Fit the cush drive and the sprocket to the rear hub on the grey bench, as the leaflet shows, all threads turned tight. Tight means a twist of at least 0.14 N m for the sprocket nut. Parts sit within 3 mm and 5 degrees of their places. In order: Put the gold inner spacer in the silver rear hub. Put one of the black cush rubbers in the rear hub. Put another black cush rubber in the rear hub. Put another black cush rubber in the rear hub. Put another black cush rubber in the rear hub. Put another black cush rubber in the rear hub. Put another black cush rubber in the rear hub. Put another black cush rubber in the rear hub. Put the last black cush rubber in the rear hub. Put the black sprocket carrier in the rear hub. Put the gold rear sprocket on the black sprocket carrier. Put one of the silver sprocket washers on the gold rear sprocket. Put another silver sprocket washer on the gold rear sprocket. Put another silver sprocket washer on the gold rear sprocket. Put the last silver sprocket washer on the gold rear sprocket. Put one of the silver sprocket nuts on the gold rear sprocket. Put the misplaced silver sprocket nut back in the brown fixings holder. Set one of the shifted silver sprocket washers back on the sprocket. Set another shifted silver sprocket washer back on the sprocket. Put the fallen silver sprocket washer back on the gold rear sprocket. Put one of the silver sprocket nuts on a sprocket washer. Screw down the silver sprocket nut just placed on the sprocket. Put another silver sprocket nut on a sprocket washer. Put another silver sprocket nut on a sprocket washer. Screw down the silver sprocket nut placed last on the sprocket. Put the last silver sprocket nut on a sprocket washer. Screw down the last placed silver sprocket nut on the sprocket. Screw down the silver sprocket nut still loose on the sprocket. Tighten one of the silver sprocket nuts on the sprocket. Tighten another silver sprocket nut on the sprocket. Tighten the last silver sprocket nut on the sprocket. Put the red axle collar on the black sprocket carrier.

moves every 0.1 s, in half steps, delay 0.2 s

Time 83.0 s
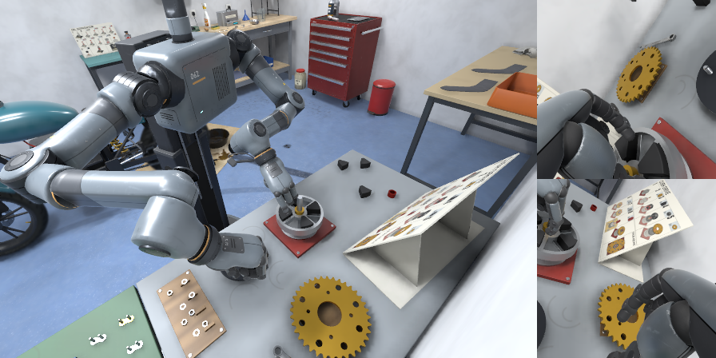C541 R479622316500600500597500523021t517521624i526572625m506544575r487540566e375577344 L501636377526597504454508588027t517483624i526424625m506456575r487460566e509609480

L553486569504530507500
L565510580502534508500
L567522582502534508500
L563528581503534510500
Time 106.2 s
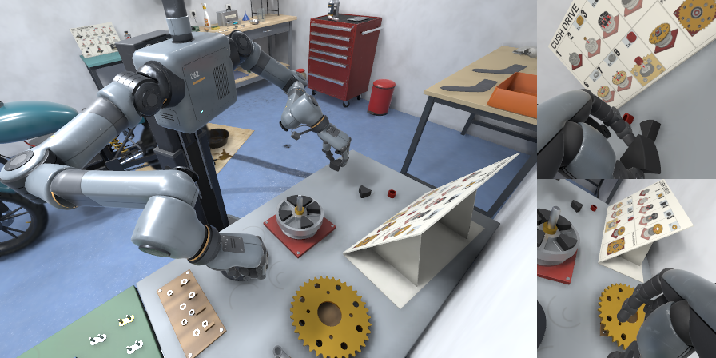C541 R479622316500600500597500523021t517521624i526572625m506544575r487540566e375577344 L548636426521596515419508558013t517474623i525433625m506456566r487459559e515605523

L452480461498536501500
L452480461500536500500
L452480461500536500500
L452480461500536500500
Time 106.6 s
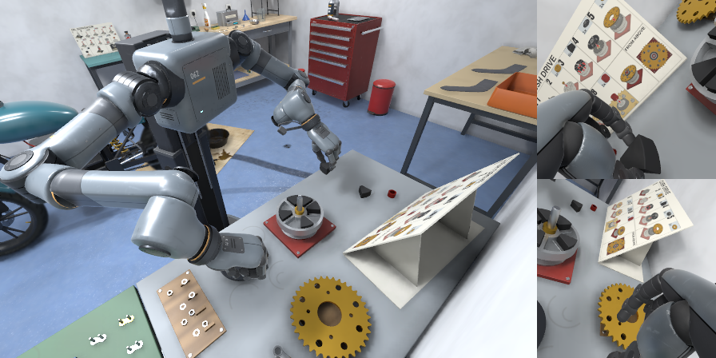C541 R479622316500600500597500523021t517521624i526572625m506544575r487540566e375577344 L538632417524597509438508578013t517474623i525433625m506456566r487459559e517602521

L455480462499536502500
L454478460499536502500
L454478460500536500500
L454480460500536500500
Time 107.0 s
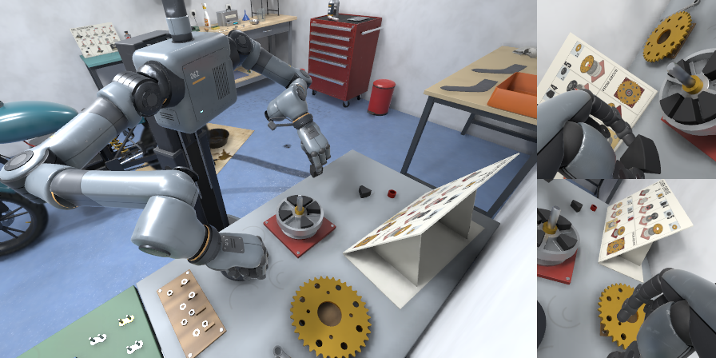C541 R479622316500600500597500523021t517521624i526572625m506544575r487540566e375577344 L527628408526597503462508592013t517474623i525433625m506456566r487459559e519601517

L452480461498536501500
L453482463498534501500
L454482460500536500500
L456482460501536502500
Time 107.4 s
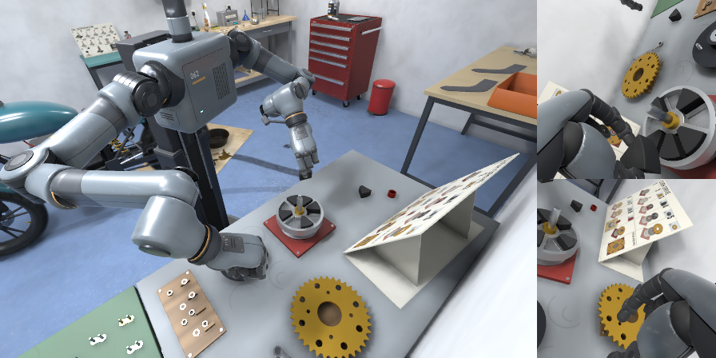C541 R479622316500600500597500523021t517521624i526572625m506544575r487540566e375577344 L517623398526597495488508599013t517474623i525433625m506456566r487459559e522598511

L455494462501534502500
L455514462500534500500
L466542472498526501500
L482572486498514501500
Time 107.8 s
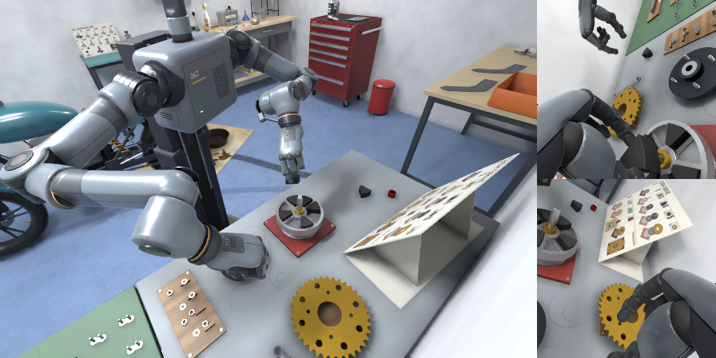C541 R479622316500600500597500523021t517521624i526572625m506544575r487540566e375577344 L507620389523597489515507599013t516474623i525433625m506456566r487459559e524595502

L495578497e486526508
L499566502
L501540502
L498518501
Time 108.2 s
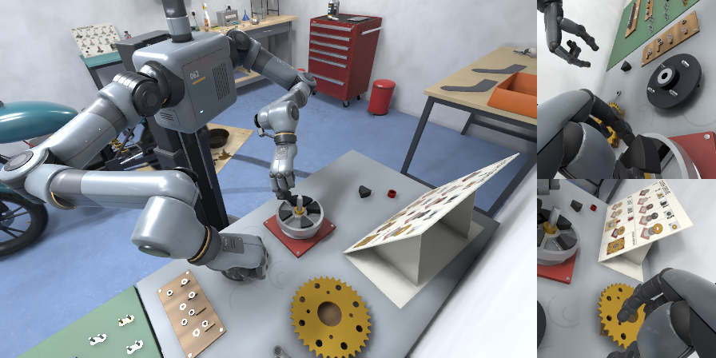C541 R479622316500600500597500523021t517521624i526572625m506544575r487540566e375577344 L502633385522597486528508596013t516474623i525433625m506456566r487459559e522599500

L500502500
hold
hold
hold
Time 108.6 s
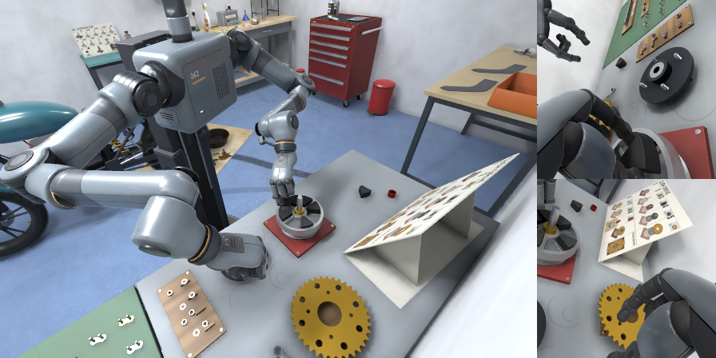C541 R479622316500600500597500523021t517521624i526572625m506544575r487540566e375577344 L502639385522597486527508596013t516474623i525433625m506456566r487459559e520601501

L506506498501498502500
L509514496
L507516496498498501500
L501516498
L500516500
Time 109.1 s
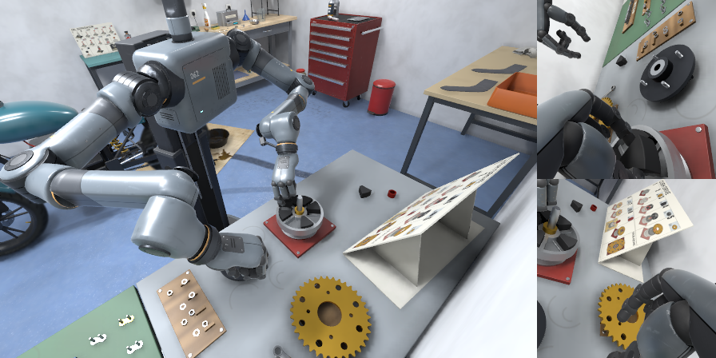C541 R479622316500600500597500523021t517521624i526572625m506544575r487540566e375577344 L503640385521597486526508596013t516474623i525433625m506456566r487459559e520601501

L501512502
hold
L500504500
hold
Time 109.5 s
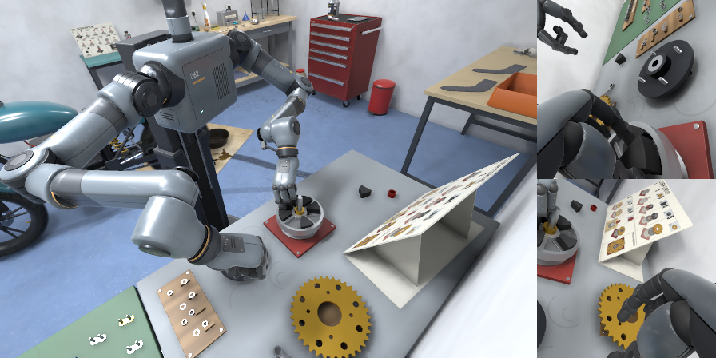C541 R479622316500600500597500523021t517521624i526572625m506544575r487540566e375577344 L504643385521597485526509596013t517474623i525433625m506456566r487459559e519603502

L502502499
Lt501496499i499506499m500500499r500499499
Lt500499500i500502500m500500499r500500499
Lt500501500i500499500m500500501r500501500
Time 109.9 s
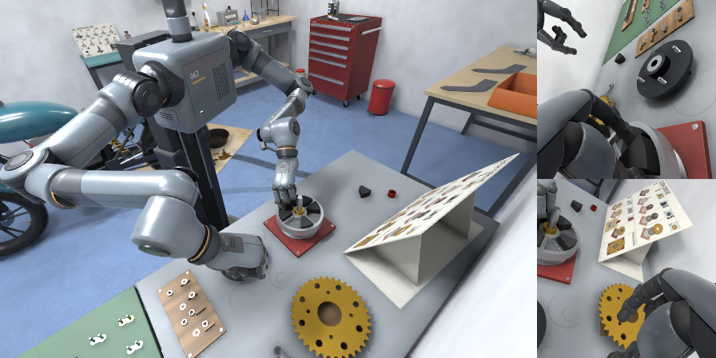C541 R478622316500600500597500523021t517521624i526572625m506544575r487540566e375577344 L503644385521597486526509596012t517473623i525433625m506456566r487458559e519603502

Lt500502500i500499500m500500501r500501501
Lt500503500i500498500
Li500498500
Lt499507501i500495500m500500501r500500501
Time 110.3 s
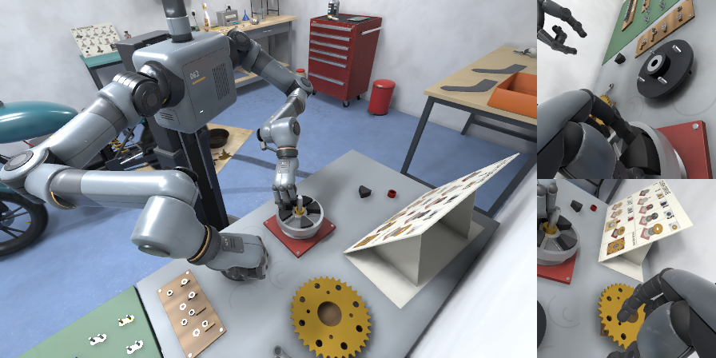C541 R478622316500600500597500523021t517521624i526572625m506544575r487540566e375577344 L504644385521597486526509596014t517474623i525432625m506456566r487459559e519603502

Lt500509501i501494500m500500505r500501504
Lt500510501i501493500m500500506r500501506
Lt500511501i501492500m500500506
Lt499512501m500500504r500500504
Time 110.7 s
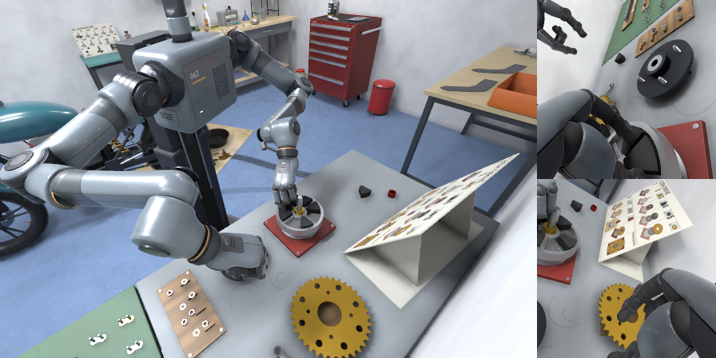C541 R478622316500600500597500523021t517521624i526572625m506544575r487540566e375577344 L504644384521597486526509596015t517475623i526430624m506456569r487460561e519603502

Lt499512501i500499500m500500503
Lt499513500i500503500
Lr500500501
Lt499513500
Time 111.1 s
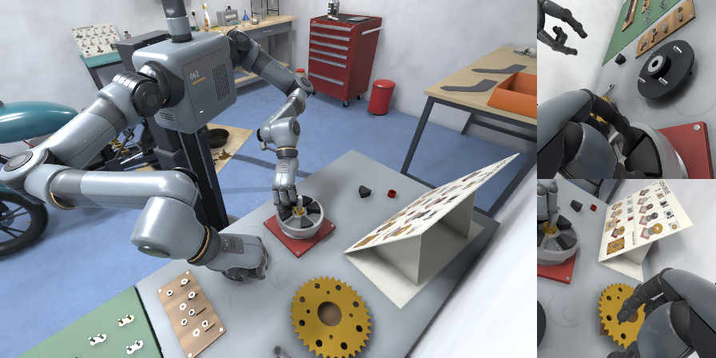C541 R478622315500600500597500523021t517521624i526572625m506544575r487540566e375577344 L503644384521597485526509596021t517478623i526423625m506456574r487460566e519603501

Lt499512501
hold
L503502503
L503494505502502499500
L504486507502504499500t499511501
L501484510500504500500t499503501
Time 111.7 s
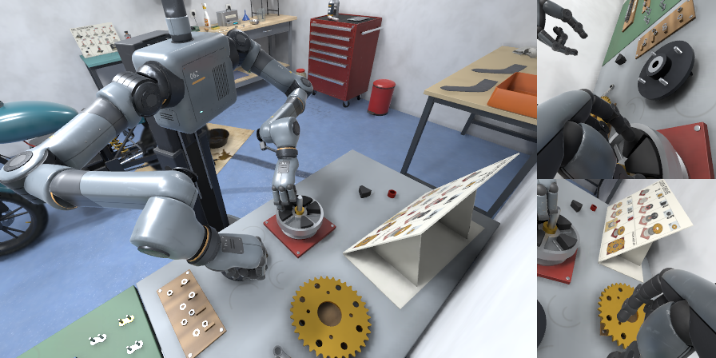C541 R478622315500600500597500523021t517521624i526572625m506544575r487540566e375577344 L503643384521597485526509596023t517481623i526426625m506456575r487460567e519603501

L495488514500504500500t500493500
L496494509t501491499
Lt501493499
hold
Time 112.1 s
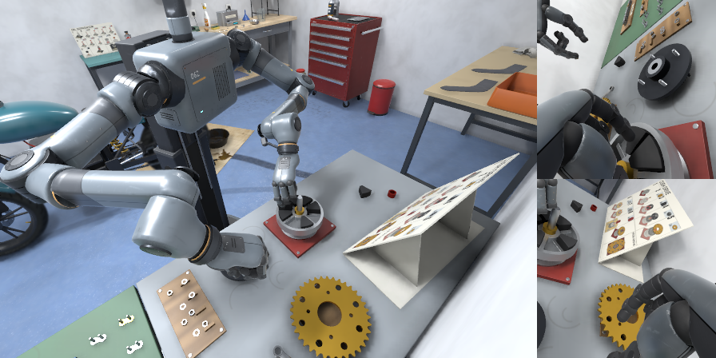C541 R479622316500600500597500523021t517521624i526572625m506544575r487540566e375577344 L503641387521597486529508595029t516487624i526426625m506456575r487460567e520601503

hold
L501500502t500499500i500502500
Lt500497500i500504500
Lt500496500
Lt500496500i500504500
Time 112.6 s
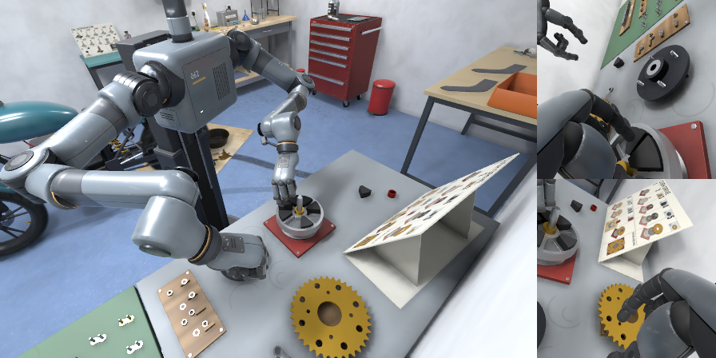C541 R479622316500600500597500523021t517521624i526572625m506544575r487540566e375577344 L503640387521597486529508595024t517482623i526427625m506456575r487460567e520601503

Lt500496500i500504500
Lt500497500i500504500
L500500500t500497500i500504500
Lt500496500i500504500
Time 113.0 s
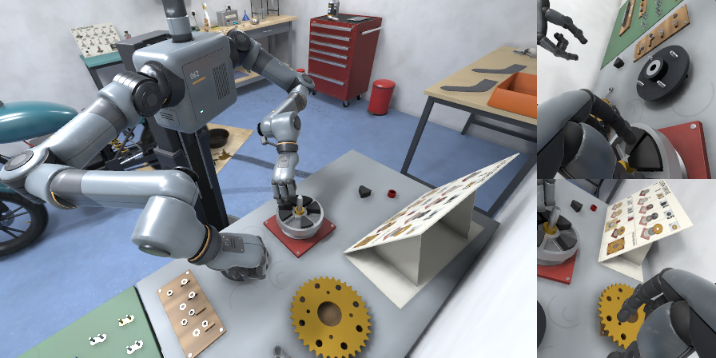C541 R479622316500600500597500523021t517521624i526572625m506544575r487540566e375577344 L503640387521597486529508595017t517478623i525431625m506456575r487460567e520601503

Li500504500
Lt500496500i500504500
Lt500496500i500504500
Lt500496500i500504500
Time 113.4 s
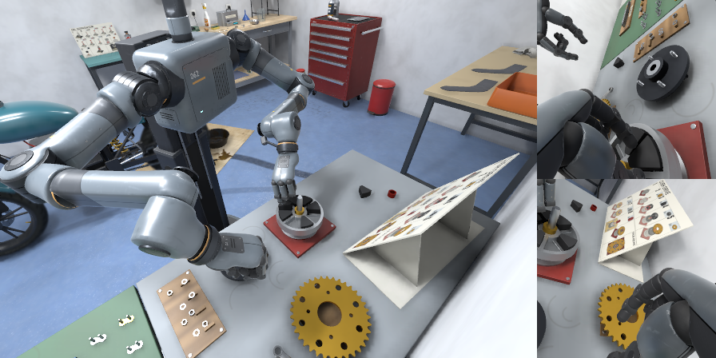C541 R479622316500600500597500523021t517521624i526572625m506544575r487540566e375577344 L503641387521597486529508595011t517473623i525437625m506456575r487460567e520601503

Lt500496500i500504500
Lt500496500i500504500
Lt500496500i500503500
Lt500496500i500502500
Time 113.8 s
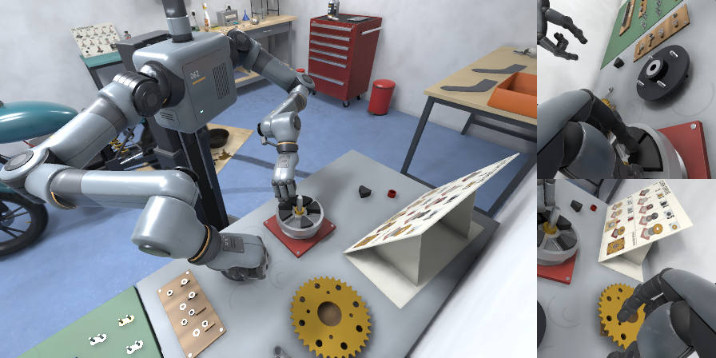C541 R479622316500600500597500523021t517521624i526572625m506544575r487540566e375577344 L503641387521597486529508595005t517469623i525441625m506456575r487460567e520601503

Lt500496500
Lt500498499i500503499
Lt500499500i500501500
Lt500499500i500502500
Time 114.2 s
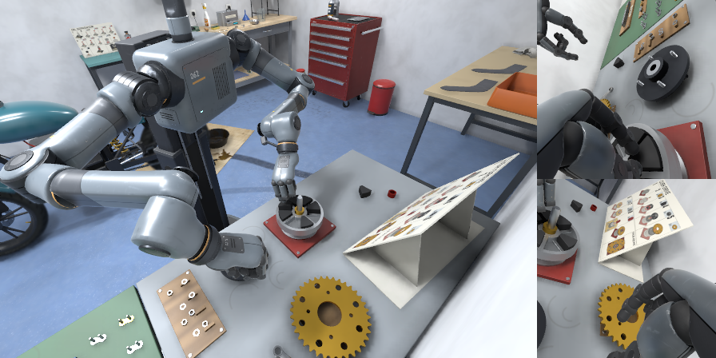C541 R479622316500600500597500523021t517521624i526572625m506544575r487540566e375577344 L503641387521597486529508595000t517465623i524444625m506456575r487460567e520601503

Lt500495499i499505498m500500497r500500498
Lt500499500i500499500m500500501r500499500
Lm500500501r500500501
Lr500500501
hold
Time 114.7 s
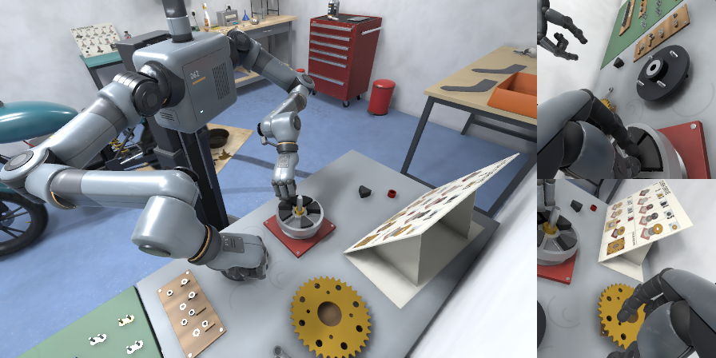C541 R479622316500600500597500523021t517521624i526572625m506544575r487540566e375577344 L503641387521597486529508595000t517461623i524448624m506456573r487460566e520601503

hold
L500504500
L500508500
L500510500
L500510500
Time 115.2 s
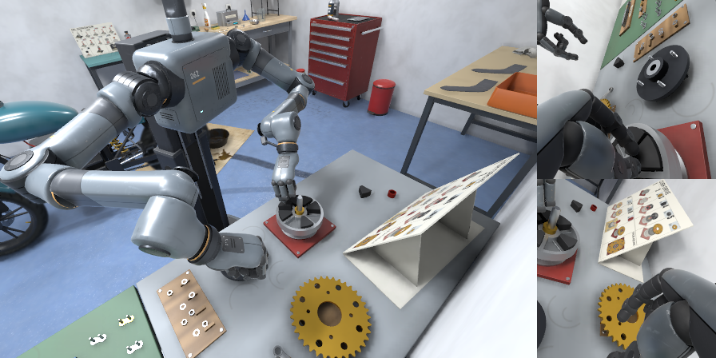C541 R479622316500600500597500523021t517521624i526572625m506544575r487540566e375577344 L503641387521597486529508595000t517463623i524444625m506456575r487460567e520601503

L498510501
L498514501
L499516502500502500500i500499501
L499498502500500500500
